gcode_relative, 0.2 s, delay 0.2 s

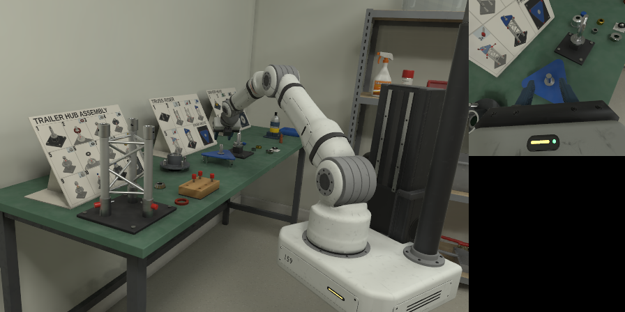R -101 -837 133, -24 -67 -70, -94 33 0, 50. Base. Camera 764 584 490, -53 -81 -26, -84 53 7

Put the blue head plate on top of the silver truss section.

G91 G1 X-5.1 Y-12.1 Z-16.9
